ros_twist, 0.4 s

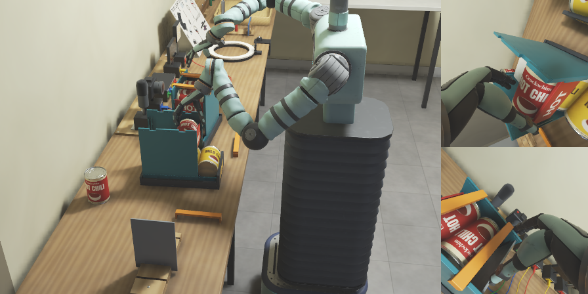R 528 -206 271, 0 0 -100, 100 0 0, 81, tips 13 -10 103, 18 89 104, 3 90 105. L 498 187 227, -12 48 -87, -99 -6 10, 78, tips 12 6 104, 18 -85 105, 3 -85 105. Base. Camera 149 1838 1177, 12 -84 -53, -99 -14 -1

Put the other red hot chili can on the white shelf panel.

right_twist: {linear: {x: 0.000, y: 0.000, z: 0.000}, angular: {x: 0.00, y: 0.00, z: 0.00}}
right_gripper: {position: 0.081}
right_thumb: {thumb_x: 0.000, thumb_y: 0.000, thumb_z: 0.000}
right_index: {index_x: 0.000, index_y: 0.000, index_z: 0.000}
right_middle: {middle_x: 0.000, middle_y: 0.000, middle_z: 0.000}
left_twist: {linear: {x: 0.047, y: 0.002, z: 0.072}, angular: {x: -0.55, y: 0.02, z: 0.00}}
left_gripper: {position: 0.079}
left_thumb: {thumb_x: 0.000, thumb_y: 0.000, thumb_z: 0.000}
left_index: {index_x: 0.000, index_y: 0.000, index_z: 0.000}
left_middle: {middle_x: 0.000, middle_y: 0.000, middle_z: 0.000}
cmd_vel: {linear: {x: 0.000, y: 0.000}, angular: {z: 0.000}}
